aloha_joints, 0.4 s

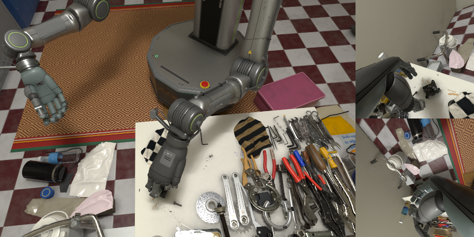R joints 39 6 64 55 -75 120, 791 -35 248, 36 93 1, -3 2 -100, 16, tips 18 39 148, 25 73 149, 5 73 149, -15 74 144, -33 76 130. L joints 19 14 93 5 -75 17, 675 338 123, 1 0 -100, -98 -19 -1, 72, tips 18 -11 148, 28 -101 149, 7 -101 149, -12 -48 78, -25 -46 71. Torso joints 392. Camera 807 519 830, -40 -34 -85, -64 77 -1
[0.323, 0.251, 1.627, 0.081, -1.307, 0.301, 0.63, 0.018, -0.011, 0.148, 0.028, -0.101, 0.149, 0.007, -0.101, 0.149, -0.012, -0.048, 0.078, -0.025, -0.046, 0.071, 0.689, 0.107, 1.123, 0.964, -1.314, 2.094, 0.14, 0.018, 0.039, 0.148, 0.025, 0.073, 0.149, 0.005, 0.073, 0.149, -0.015, 0.074, 0.144, -0.033, 0.076, 0.130, 0.392]

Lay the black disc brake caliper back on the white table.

[0.293, 0.311, 1.767, 0.140, -1.422, 0.319, 0.63, 0.018, -0.010, 0.148, 0.028, -0.101, 0.149, 0.007, -0.101, 0.149, -0.012, -0.048, 0.078, -0.025, -0.046, 0.071, 0.689, 0.107, 1.124, 0.963, -1.314, 2.095, 0.14, 0.018, 0.038, 0.148, 0.025, 0.073, 0.149, 0.005, 0.073, 0.149, -0.015, 0.074, 0.144, -0.033, 0.075, 0.130, 0.392]
